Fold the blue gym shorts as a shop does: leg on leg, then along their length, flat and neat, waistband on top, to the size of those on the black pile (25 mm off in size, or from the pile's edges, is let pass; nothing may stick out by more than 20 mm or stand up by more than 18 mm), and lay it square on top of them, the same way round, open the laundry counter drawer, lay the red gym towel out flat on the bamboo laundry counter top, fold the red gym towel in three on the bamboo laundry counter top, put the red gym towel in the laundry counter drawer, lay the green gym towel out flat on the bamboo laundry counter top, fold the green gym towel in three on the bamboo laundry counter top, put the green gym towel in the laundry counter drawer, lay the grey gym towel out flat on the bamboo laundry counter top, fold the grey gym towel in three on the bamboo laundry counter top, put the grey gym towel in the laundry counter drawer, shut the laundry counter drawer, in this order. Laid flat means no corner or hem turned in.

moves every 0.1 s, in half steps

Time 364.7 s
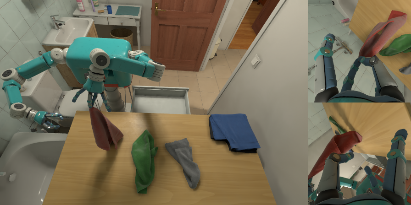C555 R361714358587550494502509600040t500473623i592500612m500526623r408500612e277687424 L434642344473581448504555584000t500505622i575500622m500497623r417500619e505636397

L486528500508492504500
L484528502508494504500
L482528502508492506500
L480528502508490506500
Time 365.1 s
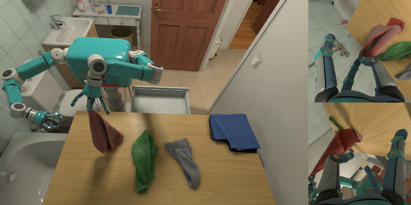C555 R361714358587550494502509600040t500473623i592500612m500526623r408500612e277687424 L430649344472583452497549587000t500505622i575500622m500497623r417500619e504639395

L476528501510490506500
L472526501510492506500
L468524501510492508500
L466522501508490508500
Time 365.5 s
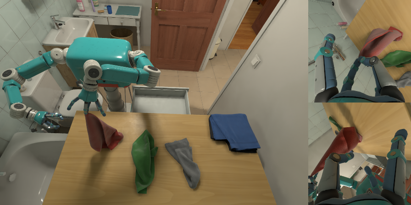C555 R361714358587550494502509600040t500473623i592500612m500526623r408500612e277687424 L423656344471585456489542590000t500505622i575500622m500497623r417500619e500641393

L466522501508490506500
L466520501510490506500
L464518501510490506500
L466514503510490508500
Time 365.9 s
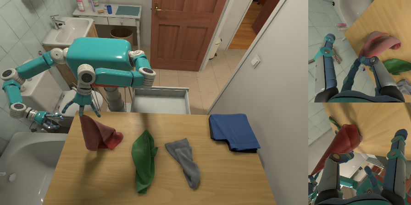C555 R361714358587550494502509600040t500473623i592500612m500526623r408500612e277687424 L415661344470587460480535591000t500504622i575500622m500497623r417500619e494643390

L466512503508490508500
L468510503508492506500
L466508503508492506500
L468508503508492508500
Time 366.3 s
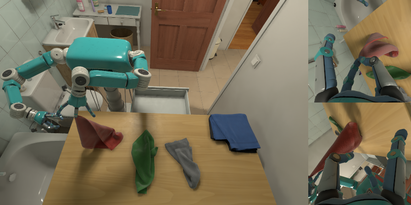C555 R361714358587550494502509600040t500473623i592500612m500526623r408500612e277687424 L408664344468588464472528592000t500504622i575500622m500497623r417500619e488645389

L470506503508492506500
L472506501508492506500
L474504503506494506500
L476502503506496504500
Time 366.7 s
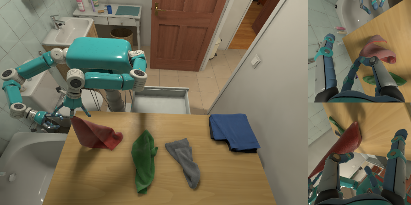C555 R361714358587550494502509600040t500473623i592500612m500526623r408500612e277687424 L402666344466588467466521592000t500504622i575500622m500497623r417500619e483646388

L486498502504498502500
hold
hold
hold
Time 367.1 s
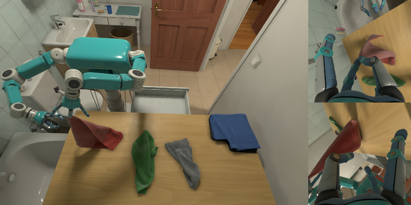C555 R361714358587550494502509600040t500473623i592500612m500526623r408500612e277687424 L401666344466588468465520592000t500504622i575500622m500497623r417500619e481646388

hold
hold
E500501
E497514
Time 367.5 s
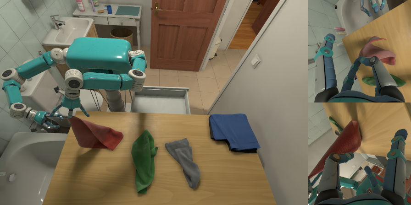C555 R361714358587550494502509600040t500473623i592500612m500526623r408500612e277687424 L401666344466588468465520592000t500504622i575500622m500497623r417500619e481646388

E492534
E488548
E489542
hold
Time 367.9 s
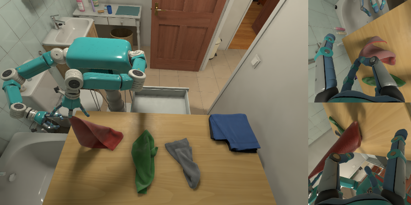C555 R361714358587550494502509600040t500473623i592500612m500526623r408500612e277687424 L401666344466588468465520592000t500504622i575500622m500497623r417500619e481646388

hold
hold
hold
hold
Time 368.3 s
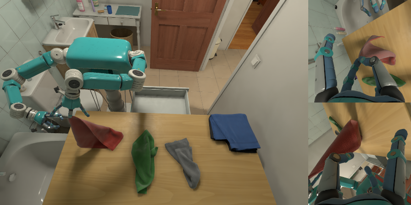C555 R361714358587550494502509600040t500473623i592500612m500526623r408500612e277687424 L401666344466588468465520592000t500504622i575500622m500497623r417500619e481646388

hold
hold
hold
hold
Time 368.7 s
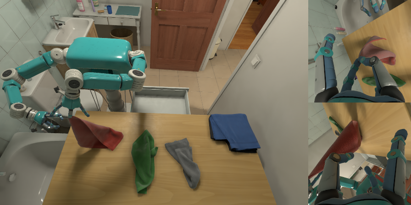C555 R361714358587550494502509600040t500473623i592500612m500526623r408500612e277687424 L401666344466588468465520592000t500504622i575500622m500497623r417500619e481646388

hold
hold
hold
hold
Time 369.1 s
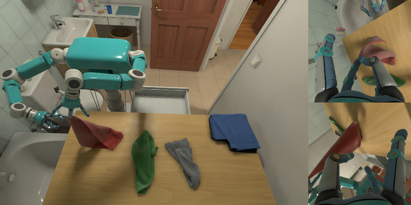C555 R361714358587550494502509600040t500473623i592500612m500526623r408500612e277687424 L401666344466588468465520592000t500504622i575500622m500497623r417500619e481646388

hold
hold
hold
hold
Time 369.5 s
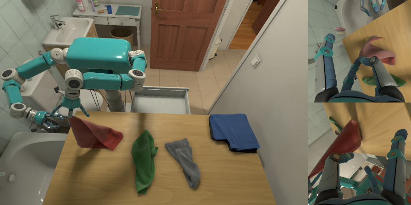C555 R361714358587550494502509600040t500473623i592500612m500526623r408500612e277687424 L401666344466588468465520592000t500504622i575500622m500497623r417500619e481646388

hold
hold
hold
hold
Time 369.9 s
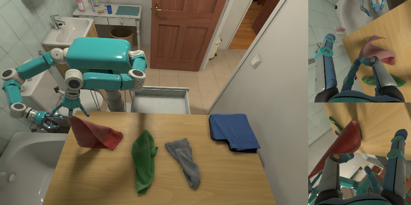C555 R361714358587550494502509600040t500473623i592500612m500526623r408500612e277687424 L401666344466588468465520592000t500504622i575500622m500497623r417500619e481646388

hold
hold
hold
hold
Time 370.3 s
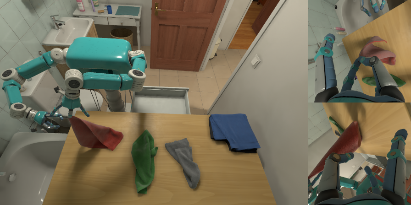C555 R361714358587550494502509600040t500473623i592500612m500526623r408500612e277687424 L401666344466588468465520592000t500504622i575500622m500497623r417500619e481646388

hold
hold
hold
hold
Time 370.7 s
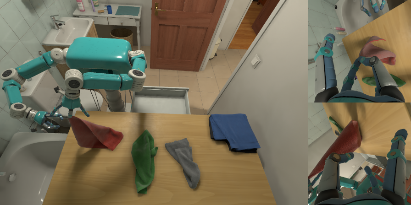C555 R361714358587550494502509600040t500473623i592500612m500526623r408500612e277687424 L401666344466588468465520592000t500504622i575500622m500497623r417500619e481646388

hold
hold
hold
hold
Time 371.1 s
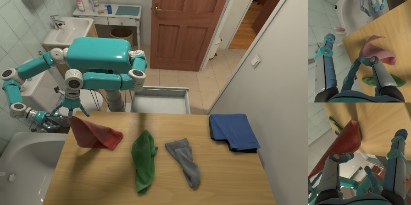C555 R361714358587550494502509600040t500473623i592500612m500526623r408500612e277687424 L401666344466588468465520592000t500504622i575500622m500497623r417500619e481646388

hold
hold
hold
hold
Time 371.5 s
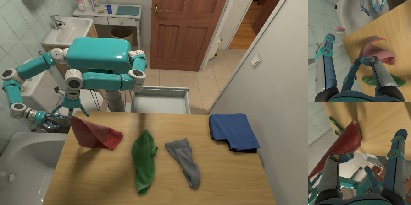C555 R361714358587550494502509600040t500473623i592500612m500526623r408500612e277687424 L401666344466588468465520592000t500504622i575500622m500497623r417500619e481646388

hold
hold
hold
hold
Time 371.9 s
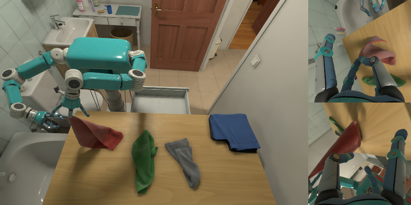C555 R361714358587550494502509600040t500473623i592500612m500526623r408500612e277687424 L401666344466588468465520592000t500504622i575500622m500497623r417500619e481646388

R504500506500508502500e494504510
R506502512502516504500e487506522
R506504516502522504500
R506504516502524504500
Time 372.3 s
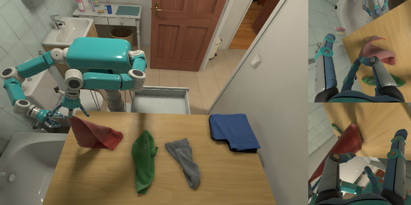C555 R362716360584552483515508599040t500473623i592500612m500526623r408500612e275687427 L401666344466588468465520592000t500504622i575500622m500497623r417500619e481646388

R511504518502524504500
R513506518502526504500
R517506518502528504500
R519506517502528504500
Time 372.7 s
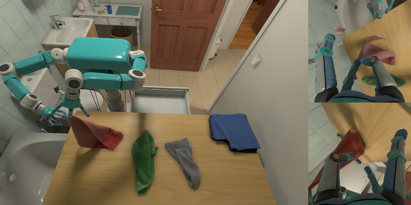C555 R365718363577555468534507594040t500473623i592500612m500526623r408500612e272681430 L401666344466588468465520592000t500504622i575500622m500497623r417500619e481646388

R519506517502528504500
R521506517502530504500
R525506517504530504500
R526506515504532504500
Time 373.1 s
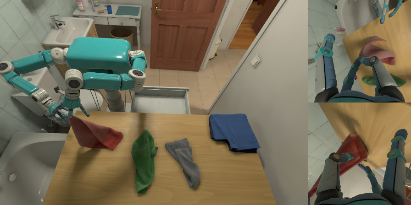C555 R370720366567559454553506585040t500473623i592500612m500526623r408500612e272677429 L401666344466588468465520592000t500504622i575500622m500497623r417500619e481646388

R528506513502534504500
R528504511502534504500
R528504511500534504500
R530504511500536506500
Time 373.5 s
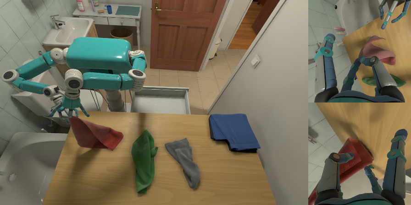C555 R376722369551561440572507569040t500473623i592500612m500526623r408500612e278688423 L401666344466588468465520592000t500504622i575500622m500497623r417500619e481646388

R534506511498534504500
R538506509494532504500
R542506511492532504500
R544504511492532504500
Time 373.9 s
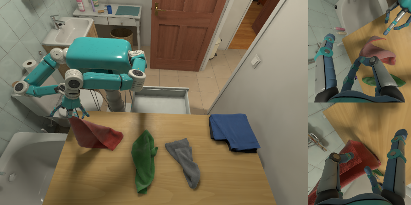C555 R385723370533560427586512549040t500473623i592500612m500526623r408500612e292702411 L401666344466588468465520592000t500504622i575500622m500497623r417500619e481646388

R544504509494532504500
R544504507494530504500
R542504505494528504500
R538506503494526504500
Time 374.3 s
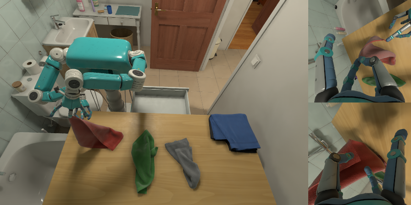C555 R394725371514557419595516528040t500473623i592500612m500526623r408500612e314710402 L401666344466588468465520592000t500504622i575500622m500497623r417500619e481646388

R534506497494522506500
R530506487494520506500
R525506477494518506500
R521506473496514506500
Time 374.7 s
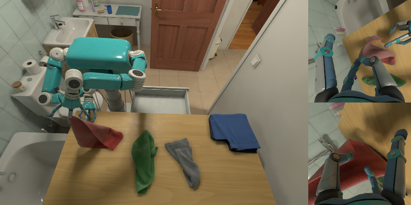C555 R400727367500554416597521513040t500473623i592500612m500526623r408500612e328712399 L401666344466588468465520592000t500504622i575500622m500497623r417500619e481646388

R513504482498508504500
hold
hold
hold
hold
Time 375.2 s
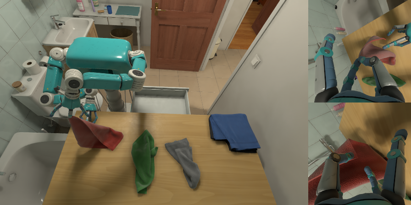C555 R401727366497553415597522511040t500473623i592500612m500526623r408500612e332712398 L401666344466588468465520592000t500504622i575500622m500497623r417500619e481646388

hold
hold
hold
hold
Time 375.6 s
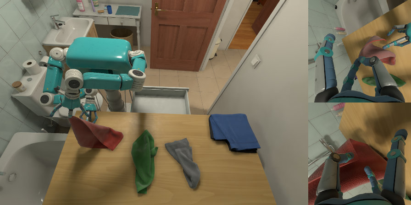C555 R401727366497553415597522511040t500473623i592500612m500526623r408500612e331712398 L401666344466588468465520592000t500504622i575500622m500497623r417500619e481646388

hold
R498498494
R496498486
R493498480
